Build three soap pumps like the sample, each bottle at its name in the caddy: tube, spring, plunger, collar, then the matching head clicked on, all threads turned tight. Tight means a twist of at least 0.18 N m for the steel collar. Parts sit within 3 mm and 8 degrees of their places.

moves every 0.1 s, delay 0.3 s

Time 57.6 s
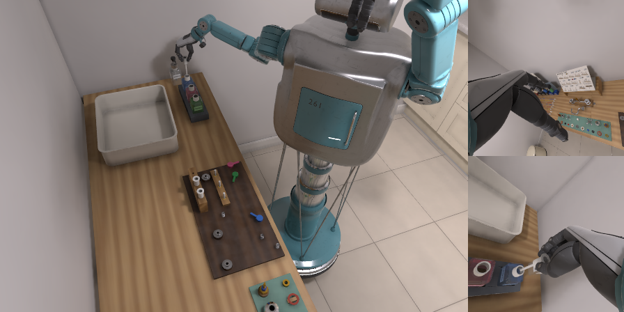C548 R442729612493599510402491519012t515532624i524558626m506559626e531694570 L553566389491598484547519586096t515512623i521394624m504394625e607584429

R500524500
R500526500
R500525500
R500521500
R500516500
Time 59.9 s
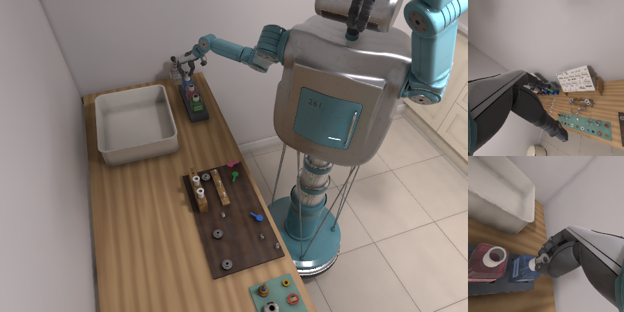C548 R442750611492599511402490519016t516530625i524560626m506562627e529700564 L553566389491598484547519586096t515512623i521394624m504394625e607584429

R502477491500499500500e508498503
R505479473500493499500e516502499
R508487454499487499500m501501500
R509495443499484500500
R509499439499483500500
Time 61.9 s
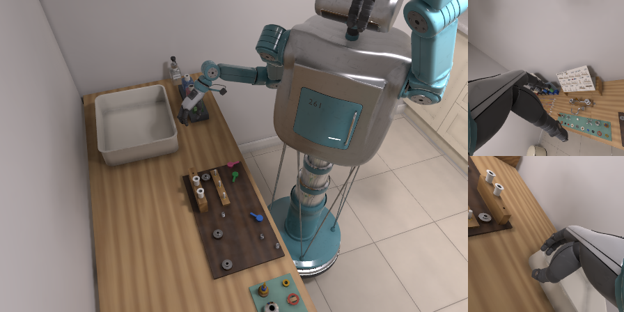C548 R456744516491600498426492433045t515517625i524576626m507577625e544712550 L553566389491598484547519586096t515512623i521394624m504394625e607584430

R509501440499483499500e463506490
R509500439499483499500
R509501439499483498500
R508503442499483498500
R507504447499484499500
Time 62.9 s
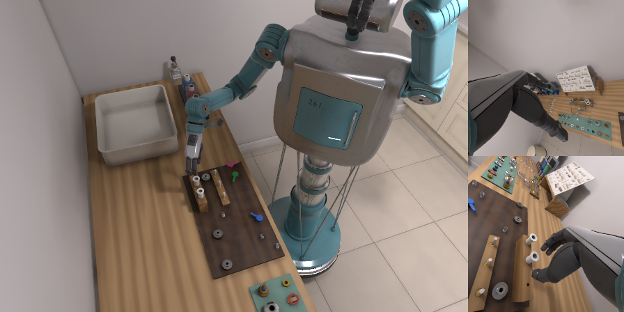C548 R464746454498600494477494403045t515517625i524576626m507577625e509715538 L553566389491598484547519586096t515512623i521394624m504394625e607584430

hold
hold
hold
hold
R500509500t500504500i500496500m500497500e505503497
R500517500t500506500i500494500m500495500
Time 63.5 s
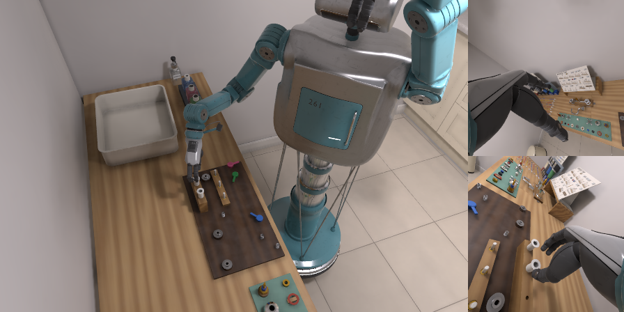C548 R465747450499600493481493402045t515517625i524576626m507577625e507715535 L553566389491598484547519586096t515512623i521394624m504394625e607584430

R499519500i500494500m500495500
R499516500501500500500t500505500i500494500m500495500
R500511500t500504500i500494500m500495500
R500507500t499504500i500494500m500495500
Rt499505500i500493500m500495500
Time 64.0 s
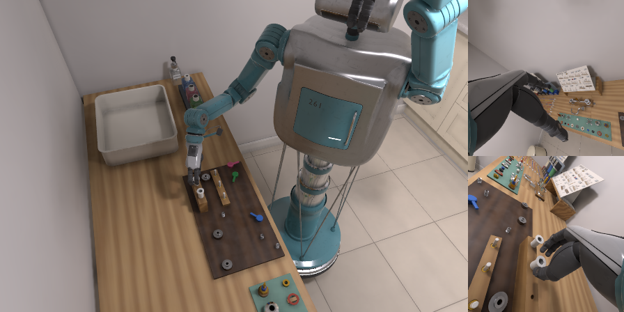C548 R465754450499600493481493402034t516522625i524570626m507572625e509717534 L553566389491598484547519586096t515512623i521394624m504394625e607584430

R500501500t500505500i500493500m500495500
Rt500505500i500493500m500495500
Rt500505500i500493500m500495500
Rt500505500i499493500m500495500
Rt500501500i499496500m500499500
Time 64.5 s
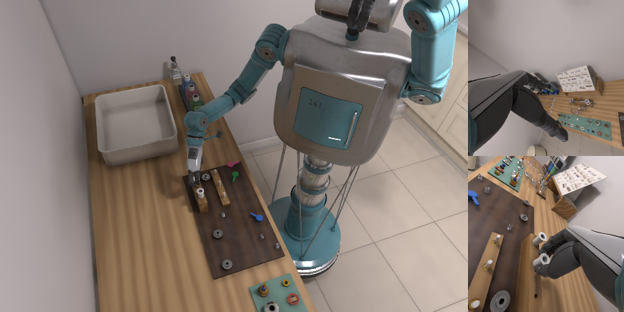C548 R465756450499600494481494402017t515529625i524559626m507563625e510717534 L553566389491598484547519586096t515512623i521394624m504394625e607584430

Rt500505498i499496498m499498498
R500499501t501510497i499495497m499496498
R500489501t501512496i499495497
R500478500t501508498
R500469500
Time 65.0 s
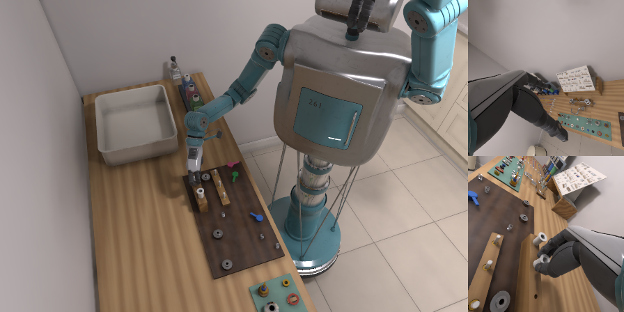C548 R465756450499600494481494402012t515532624i524556626m506561625e510717534 L553566389491598484547519586096t515512623i521394624m504394625e607584430

R500466501m500495498
R499468509500501500500
R497472520500503500500t500508498e500495512
R496480537500506500500e512494523
R494487552500509500500t500510497e522491533
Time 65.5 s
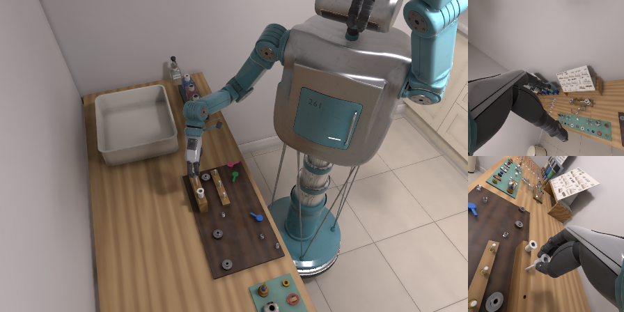C548 R465743451498600494481493402011t515532624i524555625m506561625e506715535 L553566389491598484547519586096t515512623i521394624m504394625e607584430

R493492560500511500500t501511497i499495499m500494498e529489536
R492494561500511500500e532488533
R492495561501511500500e533487529
R493495561501511500500i498495498m500494497e532487525 Le500500499
R493496562500511500500
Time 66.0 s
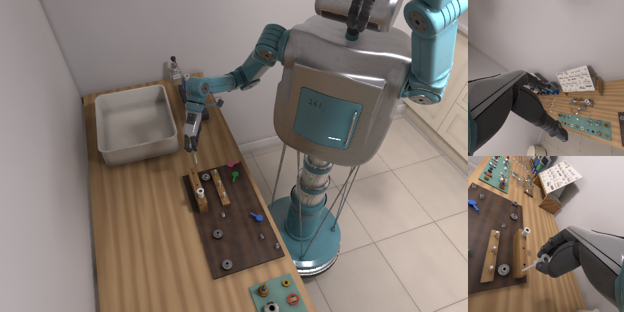C548 R462734475497600493467493406010t515533624i524555625m506561625e514711548 L553566389491598484547519586096t515512623i521394624m504394625e607584429

R492496562500512499500
R492496561501512500500
R492496561501511500500
R492495561501511500500
R493495561500511500500
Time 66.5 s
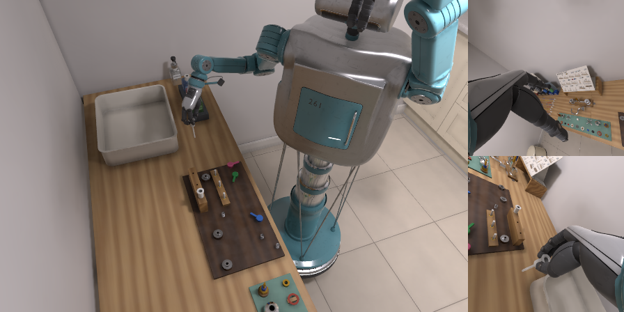C548 R459731508497600494448493415010t515533624i524555625m506561625e531704561 L553566390491598484547519586096t515512623i521394624m504394625e607584429

R493496562500511500500e511491507
R492496562501511500500 Le500500500
R492495561501511500500
R492495560501511500500
R493495561500511500500
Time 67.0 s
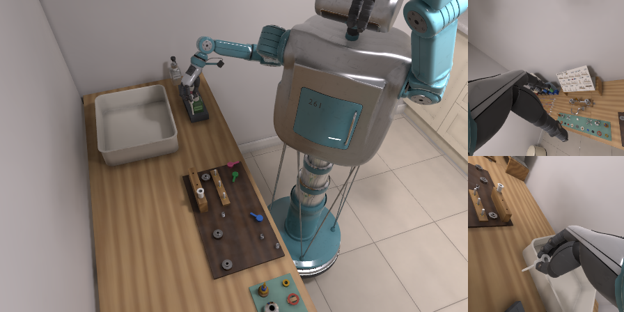C548 R455729541495600495432493427010t515533624i524555625m506561625e541697567 L553566389491598484547519586096t515512623i521394624m504394625e606584430

R492496561500511500500e490494505
R492497559501511500500t500510497i499496498e485499502
R493499555501511500500e484497503
R495503544501509500500
R496506532501506500500
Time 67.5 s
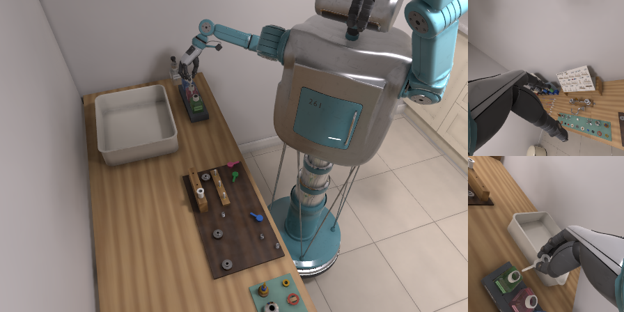C548 R451726574494600495419493442010t515533624i524555625m506561625e539692571 L553566389491598484547519586096t515512623i521394624m504394625e607584429

R498505516501503500500
R499502505
hold
hold
hold
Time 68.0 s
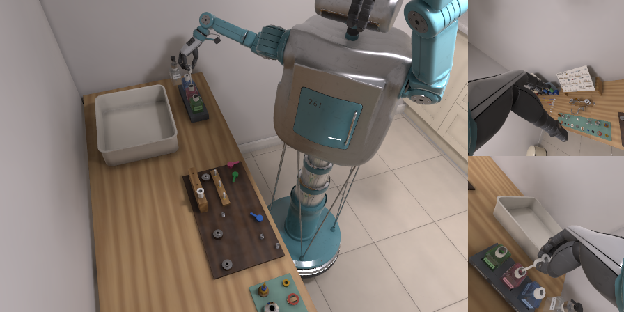C548 R450728592494600496413493452010t515533624i524555625m506561625e533690572 L553566389491598484547519586096t515512623i521394624m504394625e607584429

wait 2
R501502499502500501500
R501504498503500502500
R501505497503500502500
R501505497503500502500
R501508498502500502500
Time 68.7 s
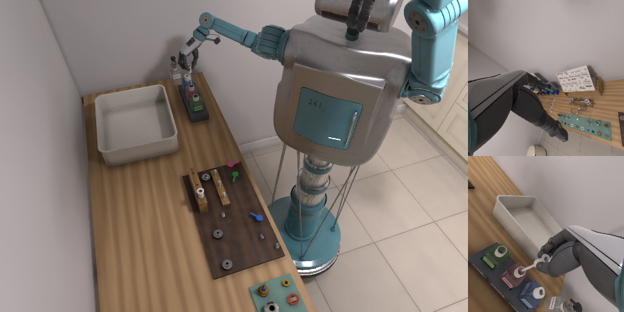C548 R450728591493600498412493452010t515533624i524555625m506561625e533690572 L553566389491598484547519586096t515512623i521394624m504394625e607584429

R500513499
R500519500
R500524500
R500527500
R500526500
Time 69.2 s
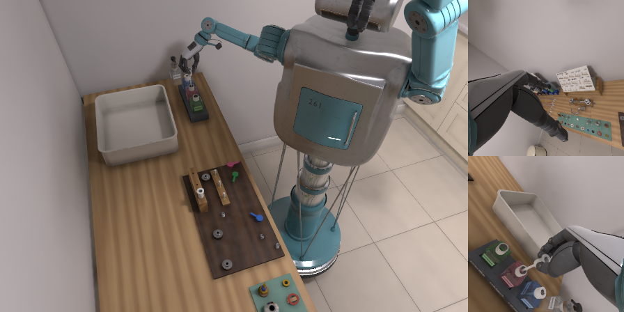C548 R450732590490599502413492452010t515533624i524555625m506561625e536693570 L553566389491598484547519586096t515512623i521394624m504394625e607584429

R500520500
R500515500
R500512500
R500509500
R500508500
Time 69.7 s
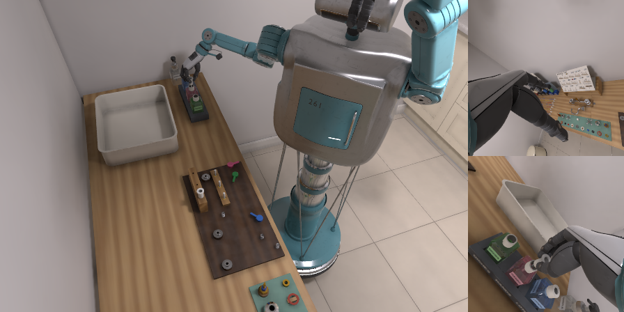C548 R450745591490599502413492452010t515533624i524555625m506561625e534697567 L553566389491598484547519586096t515512623i521394624m504394625e607584429

R500506500
R499504500
hold
R500500500
hold
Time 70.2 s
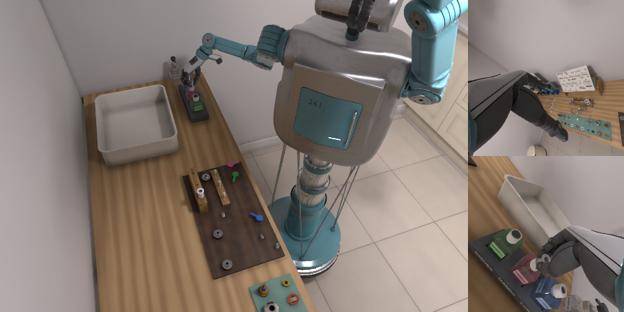C548 R450750591490599502413492452010t515533624i524555625m506561625e533699566 L553566389491598484547519586096t515512623i521394624m504394625e607584429

hold
Rt500510497i499497499m500493497
hold
hold
Rt500505499i500498500m500497499
Rt501500500i500499500m499500500
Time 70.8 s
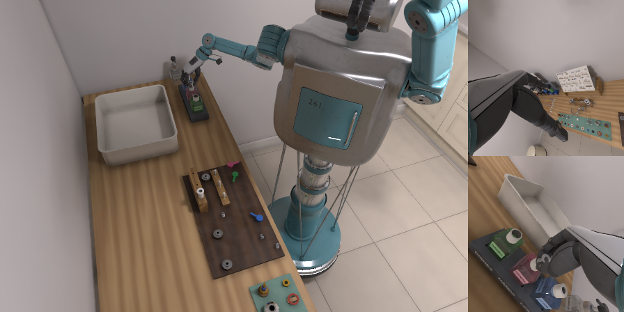C548 R450750591490599502413492452010t515533624i524555625m506561625e533699566 L553566389491598484547519586096t515512623i521394624m504394625e607584429

Rt500499500i500501500m500501500
Rt500498500m500501500
R500501501t500498500i500502500m500502500
Rt500498500i500503500m500503500
R500501502t500492500i500514500m500509500
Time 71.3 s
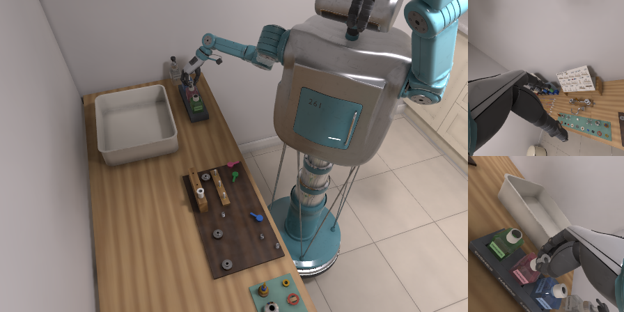C548 R450750591490599502413492452013t515531624i524556625m506563625e533699566 L553566389491598484547519586096t515512623i521394624m504394625e607584429

R500499501t500487500i500518500m500513500
R500487497i500516500
R501477490500499500500m500505500
R505479471500495499500
R508488451500489499500
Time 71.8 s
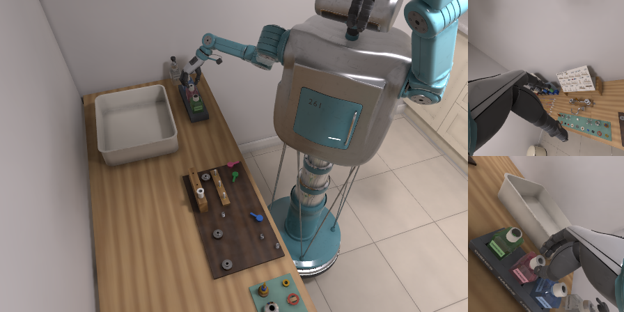C548 R450750591490599502413492452036t515522624i524571625m506573625e533699566 L553566389491598484547519586096t515512623i521394624m504394625e607584429

R509496440499486499500
R508499437499485500500
R509501436499485500500
R509501437499485499500
R509501437498485499500
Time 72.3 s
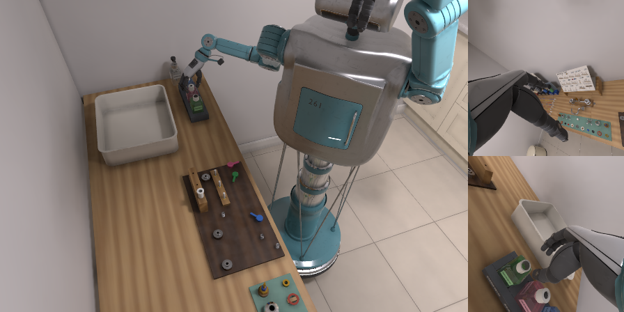C548 R453743569491600501421493439044t515517624i524576625m506576625e540700564 L553566389491598484547519586096t515512623i521394624m504394625e607584429

R509501437498486499500e498512488
R509501437499486499500e495512487 Le500500500
R508501437499485499500e491511488
R509501437499485499500
R509501437499485499500
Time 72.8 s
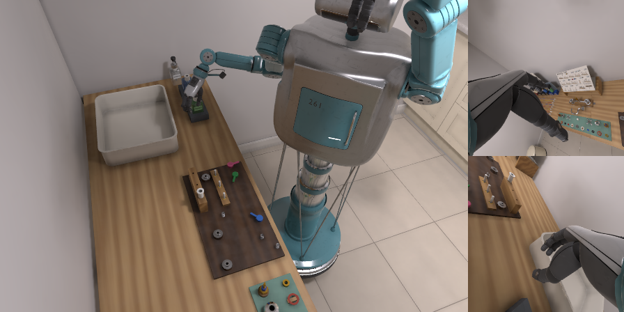C548 R457743535492600497440493420044t515517624i524576625m506576625e543705559 L553566389491598484547519586096t515512623i521394624m504394625e606584430

R508501437499485499500e478505496
R508500437499486499500e473503497
R509501438500486499500
R509501438500486499500
R509501437499485499500
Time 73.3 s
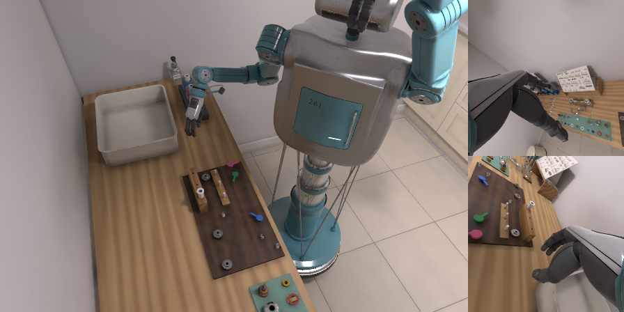C548 R461744501495600495464494407044t515517624i524576625m506576625e535710554 L553566389491598484547519586096t515512623i521394624m504394625e607584429

R508500437499485499500
R508501438499486500500e468511464
R509501438499486500500e470510459
R509502439499486499500e471507456 Le501500499
R508503443500487499500e474503456
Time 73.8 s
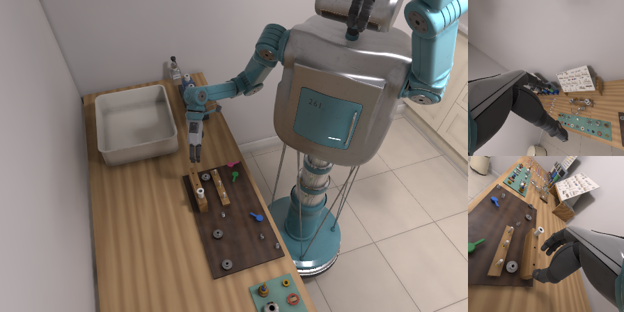C548 R466744467498600494490494401044t515517624i524576625m506576625e517714544 L553566389491598484547519586096t515512623i521394624m504394625e607584429

R506506454500489499500
R504508468499492500500
R502506484499496500500
R502502495
hold
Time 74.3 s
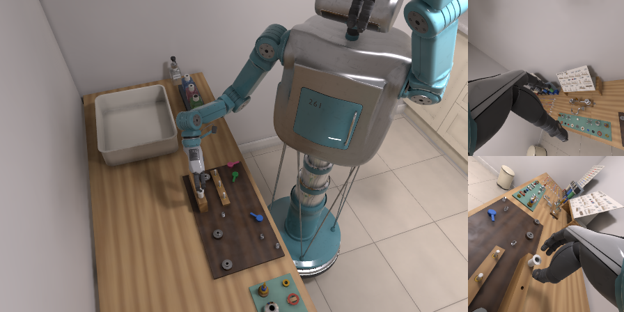C548 R469746438501600495513495401044t515517624i524576625m506576625e503717522 L553566389491598484547519586096t515512623i521394624m504394625e607584429

hold
hold
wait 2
R499509500t501506500i500495500m500495500
R499518500
R499520500i500495500m500495500
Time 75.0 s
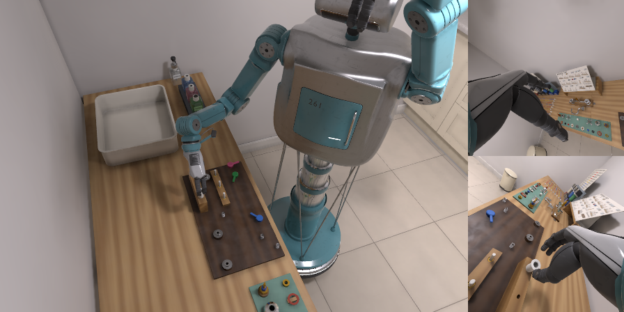C548 R470747436501600494516494401044t515517624i524576625m506576625e502718519 L553566389491598484547519586096t515512623i521394624m504394625e607584429

R499516500499499500500t500504500i500495500m500495500
R500511500t500504500i500495500m500495500
R501507500500500500500i500495500m500495500
Rt500504500i500495500m500495500
R500501500t500504500i500495500m500495500
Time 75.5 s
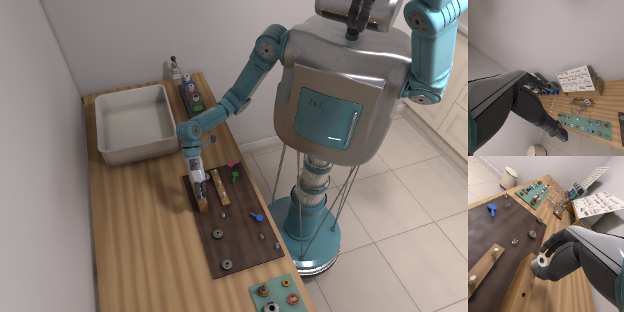C548 R469755436501600493516493402032t515523624i524570625m506570625e503718519 L553566389491598484547519586096t515512623i521394624m504394625e607584429

Rt500504500i500495500m500495500
Rt500504500i500495500m500495500
Rt500504500i500494500m500495500
Rt500504500i500494500m500495500
Rt499500500i500496500m500500499
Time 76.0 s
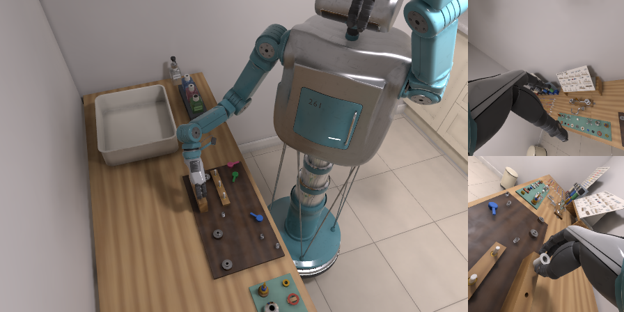C548 R469757436501600493516493402019t516529624i524563626m506562626e504718519 L553566389491598484547519586096t515512623i521394624m504394625e607584429

R500498500t500505499i499498499m500498499
R500489500t501510497i498497498m500496498
R500477500t501512497i498496498m500494498
R500468500t501509498i499497499m500495498e493497497
R499465502t501507498i500496499
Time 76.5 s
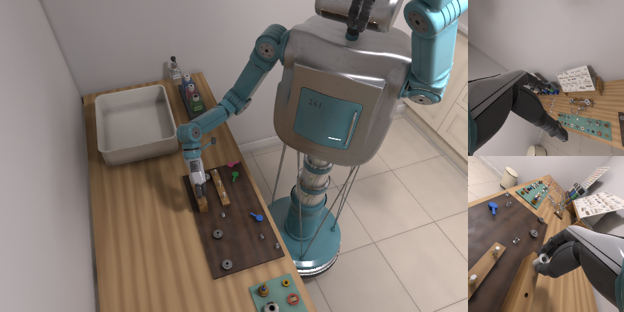C548 R470756436501600493516493402014t515530625i524558626m506560626e504718519 L553566389491598484547519586096t515512623i521394624m504394625e607584429

R498467512500502500500
R497473525500505500500t500508498
R496481543500509499500
R494487556500512499500t500510497i499495498m500495497e521498541
R493492563500514500500t501511497m500494497e529497543
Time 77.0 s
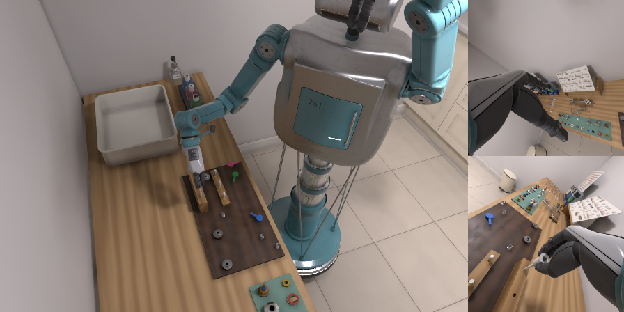C548 R469741438501600493515493401012t516532624i524558626m506559626e500717520 L553566389491598484547519586096t515512623i521394624m504394625e607584429

R493495564501514500500e533495541
R493495564501514500500e534493537
R493495565501515500500e535492533
R493496565500515500500e535491529
R493496565500515500500e534489524 Le500500500
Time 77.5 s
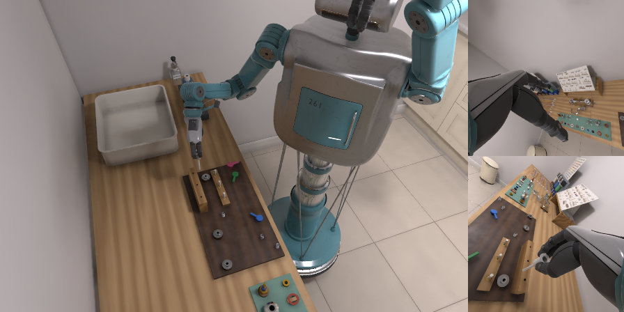C548 R466734466499600493493493400011t516532624i524557625m507559625e512715540 L553566389491598484547519586096t515512623i521394624m504394625e607584429

R493496565500515499500e531488520
R493496565501515499500e527488517
R493496565501514500500e523488515
R493495564501514500500e520488513
R492495564501515500500e515488512
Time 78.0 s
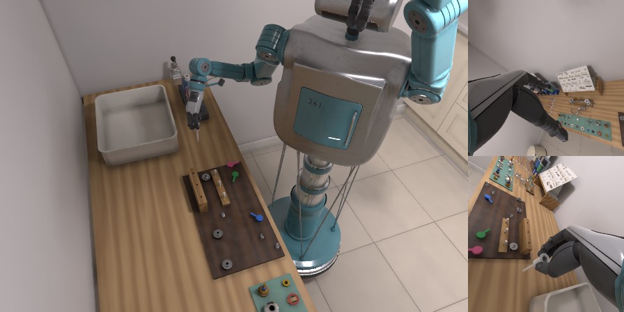C548 R463731501498600493467492406011t516532624i524557625m507559625e530709554 L553566390491598484547519586096t515512623i521394624m504394625e607584429

R493495564501515500500e512488511
R493495564500514500500e508489511
R493495564500514500500
R493497563501514500500
R493499559501514500500
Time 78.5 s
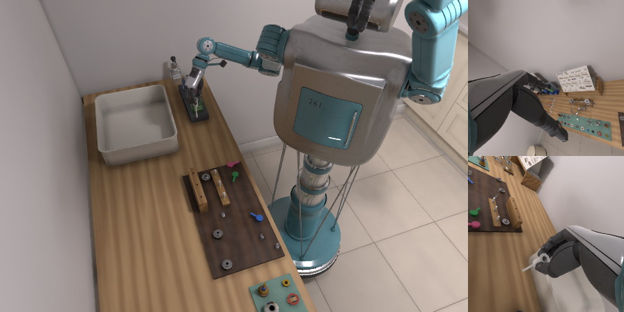C548 R460728536496600494443493418011t516532624i524557625m507559625e540703561 L553566389491598484547519586096t515512623i521394624m504394625e607584429

R494502547501511500500
R496505533501508500500
R498505517501505500500
hold
hold
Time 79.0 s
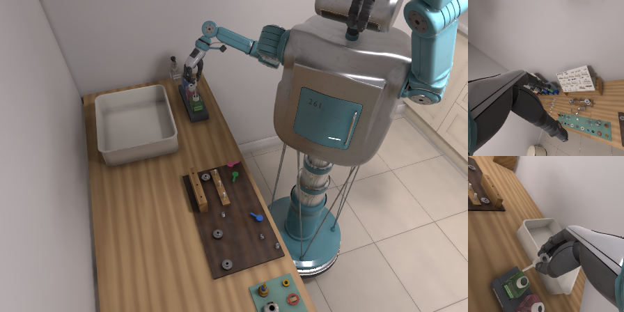C548 R457727567495600495425493435011t516532624i524557625m507559625e540697567 L553566389491598484547519586096t515512623i521394624m504394625e607584429

hold
hold
hold
hold
R499504499
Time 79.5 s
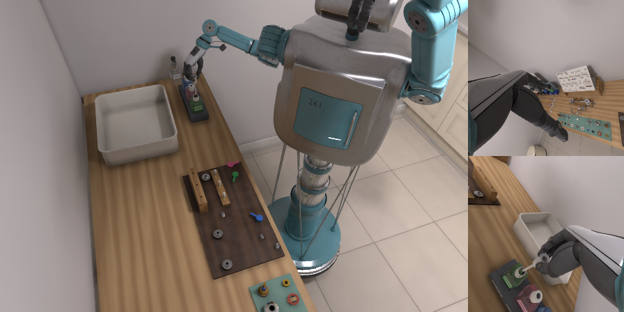C548 R456728572495600496422493438011t516532624i524557625m507559625e540697567 L553566389491598484547519586096t515512623i521394624m504394625e607584429

R498508499501500500500
R499511499
R500513500
R500519500
R500524500t502511496
R500527500
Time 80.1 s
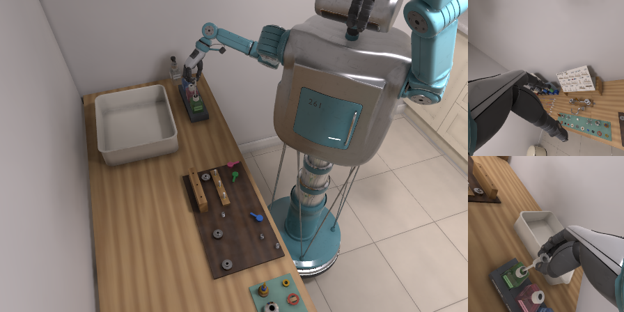C548 R456732571495600497422494438011t516532624i524557625m507559625e540698566 L553566389491598484547519586096t515512623i521394624m504394625e607584429

R500526501
R500521500
R500515500
R500512500
R500510500
